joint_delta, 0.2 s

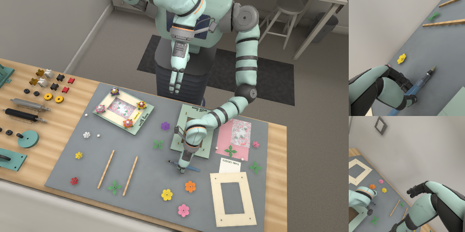R joints 136 35 -90 85 -112 95 -130, 476 53 415, 0 0 -100, 100 0 0, 81, tips 13 -10 103, 18 89 104, 3 90 105. L joints 54 27 -42 74 50 -79 64, 625 128 22, 0 0 -100, -100 6 0, 13, tips 12 -27 104, 18 -52 106, 4 -52 106. Torso joints 278. Base. Camera 866 120 911, -46 -9 -88, -25 97 4

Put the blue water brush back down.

R500500500499500500500500 L502501501502503496501503t500500500i500498500m500497500 B500500500
